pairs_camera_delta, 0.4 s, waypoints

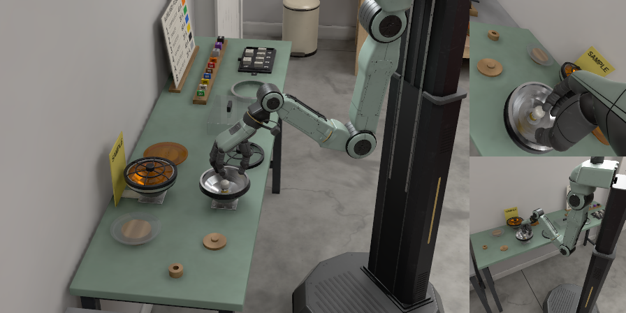R -7 45 2286, 1 84 54, -97 14 -20, 35, tips 20 29 148, 27 83 150, 5 83 150, -16 83 145. Base. Camera 1404, -1 -84 -55

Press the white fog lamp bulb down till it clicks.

position x=+0 y=+8 z=+6 grip=-1 thumb thumb_x=+0 thumb_y=+0 thumb_z=+0 index index_x=+0 index_y=+1 index_z=+0 middle middle_x=+0 middle_y=+0 middle_z=-1 ring ring_x=+0 ring_y=+0 ring_z=+0 | base forward=+0 left=+0 turn_left=+0.0
